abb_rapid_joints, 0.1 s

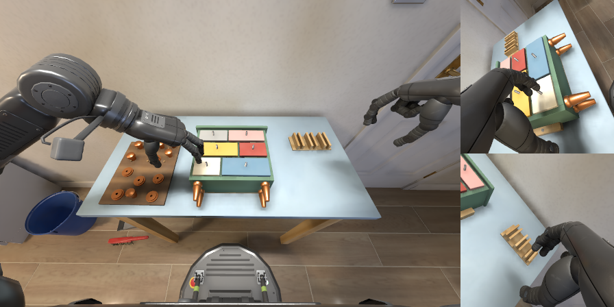R joints 149 88 -109 123 99 -81 19, 380 -344 230, 0 0 -100, 94 33 0, 55, tips 15 12 125, 24 81 125, 6 82 125, -10 40 66, -22 39 59. L joints 83 57 -54 129 104 -76 -7, 347 128 157, 0 0 -100, -21 98 0, 84, tips 15 2 124, 24 -96 126, 6 -96 125, -10 -41 66, -21 -39 60. Torso joints 212. Base. Head 0 46. Camera 132 -1 469, 60 0 -80, 0 -100 0
T_ROB_R: MoveAbsJ [149.4,88.0,-109.3,123.4,98.7,-81.4,18.6], vmax, fine, tool0;
T_ROB_R: g_MoveTo 54.5;
T_ROB_R: Set_thumb [14.7,11.7,124.5];
T_ROB_R: Set_index [23.8,81.0,125.3];
T_ROB_R: Set_middle [6.1,81.5,125.4];
T_ROB_R: Set_ring [-10.0,39.9,66.1];
T_ROB_R: Set_little [-21.6,38.7,59.4];
T_ROB_L: MoveAbsJ [82.8,57.4,-54.3,129.1,103.6,-76.3,-6.5], vmax, fine, tool0;
T_ROB_L: g_MoveTo 83.5;
T_ROB_L: Set_thumb [15.0,2.5,124.3];
T_ROB_L: Set_index [23.9,-96.3,125.5];
T_ROB_L: Set_middle [6.4,-95.9,125.3];
T_ROB_L: Set_ring [-9.7,-40.6,65.8];
T_ROB_L: Set_little [-21.0,-38.9,59.6];
Set_torso [211.6];
Set_base [0.0,0.0,0.0];
Set_head [0.1,45.9];

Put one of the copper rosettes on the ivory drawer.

T_ROB_R: g_MoveTo 54.7;
T_ROB_R: Set_thumb [14.8,11.0,124.5];
T_ROB_R: Set_index [23.8,80.8,125.3];
T_ROB_R: Set_middle [6.1,81.6,125.4];
T_ROB_R: Set_ring [-10.0,39.8,66.1];
T_ROB_R: Set_little [-21.2,39.2,59.1];
T_ROB_L: g_MoveTo 74.7;
T_ROB_L: Set_thumb [15.0,8.5,124.3];
T_ROB_L: Set_index [17.9,-102.3,125.5];
T_ROB_L: Set_middle [4.4,-56.9,107.3];
T_ROB_L: Set_ring [-9.8,-40.7,65.3];
T_ROB_L: Set_little [-21.2,-39.3,59.2];
Set_base [0.0,0.1,0.0];
